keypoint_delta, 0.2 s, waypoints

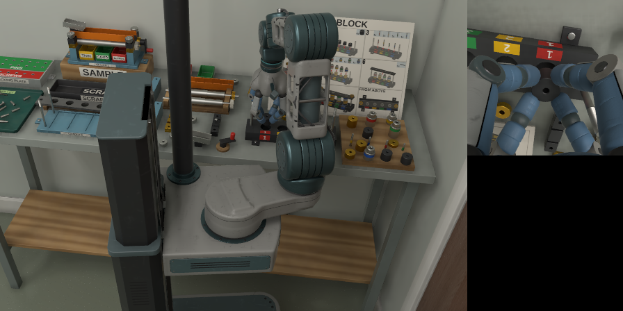R 125 888 1215, 1 100 0, -74 1 67, 24, tips 0 -20 157, 21 0 157, 0 23 157, -22 0 157. Base. Camera 963, 2 65 76, 100 -3 0

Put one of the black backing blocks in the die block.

R501502500488500510508499492t500509496i487501494m500485493r514501494 B500500499
